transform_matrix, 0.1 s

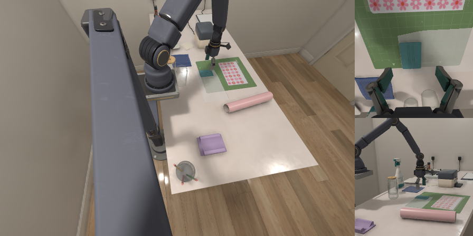R 454 263 85, 0 0 -100, -1 -100 0, 96. Camera 121 -397 637, 8 46 -89, 99 -17 0
matrix: 1.000 -0.009 -0.003 0.454 -0.009 -1.000 -0.004 0.263 -0.003 0.004 -1.000 0.085; gripper: 0.096

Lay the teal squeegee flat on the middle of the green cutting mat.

matrix: 1.000 -0.009 0.001 0.454 -0.009 -1.000 0.003 0.268 0.001 -0.003 -1.000 0.055
